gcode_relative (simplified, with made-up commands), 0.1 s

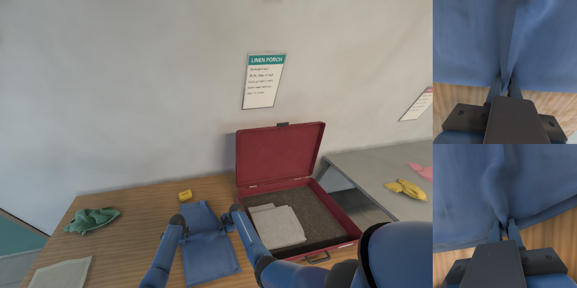R 467 -129 18, -3 34 -94, 100 9 0, 18. L 472 104 18, 0 0 -100, -100 1 0, 19. Base. Head -12 38. Camera 112 -18 986, 77 -16 -61, -21 -98 0

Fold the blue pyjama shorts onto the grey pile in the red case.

T1 G91 G1 X0.5 Y0.0 Z1.0 A0.0 B0.0 C0.0 S17.7
T2 G91 G1 X0.0 Y0.4 Z1.3 A0.0 B0.0 C0.0 S17.4
